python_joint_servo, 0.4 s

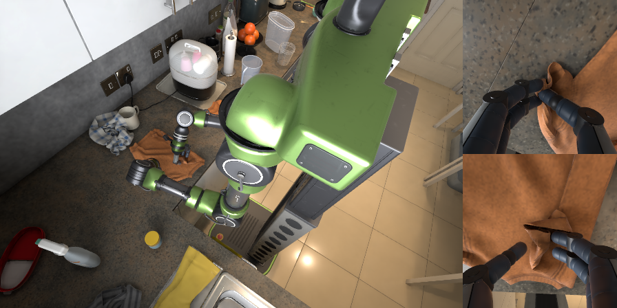R joints -31 9 90 37 -83 112, 445 77 940, 0 -1 -100, 17 -99 1, 31, tips 0 -25 146, 12 23 147, -12 23 147. L joints 13 -4 102 38 -87 107, 464 237 929, 1 0 -100, 46 -89 0, 0, tips 0 7 144, 12 -4 146, -12 -3 147. Torso joints 774. Base. Camera 3 482 1903, 23 -49 -84, -84 -54 9
right.servo_j([-0.548, 0.155, 1.564, 0.641, -1.450, 1.962])
right.gripper.move(0.031)
right.move_thumb(0.000, -0.025, 0.146)
right.move_index(0.012, 0.023, 0.147)
right.move_middle(-0.012, 0.023, 0.147)
left.servo_j([0.220, -0.067, 1.788, 0.671, -1.517, 1.860])
left.gripper.move(0.000)
left.move_thumb(0.000, 0.007, 0.144)
left.move_index(0.012, -0.004, 0.146)
left.move_middle(-0.012, -0.003, 0.147)
torso.move(0.774)
base.move(0.000, 0.000, 0.000)

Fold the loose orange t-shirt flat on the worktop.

right.servo_j([-0.557, 0.163, 1.553, 0.638, -1.442, 1.968])
right.gripper.move(0.030)
right.move_thumb(0.000, -0.024, 0.146)
right.move_index(0.012, 0.024, 0.147)
left.servo_j([0.220, -0.067, 1.783, 0.669, -1.516, 1.857])
left.move_thumb(0.000, -0.020, 0.128)
left.move_index(0.012, 0.018, 0.134)
left.move_middle(-0.012, 0.021, 0.133)
